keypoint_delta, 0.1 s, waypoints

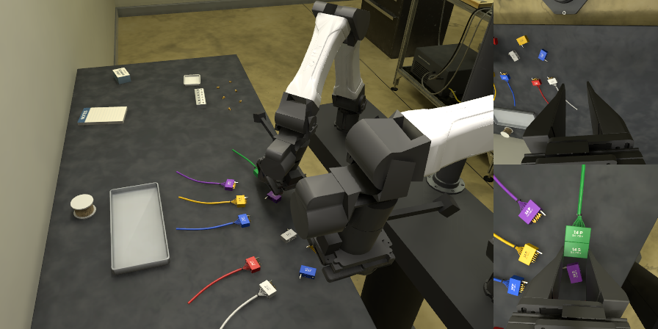R 50 691 845, -21 95 23, 88 8 47, 31. L 182 528 436, -6 98 18, 31 19 -93, 30. Camera 736, 0 61 79, 100 0 0

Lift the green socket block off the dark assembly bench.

R501491494502501490482502485 L482501506493499512497493512
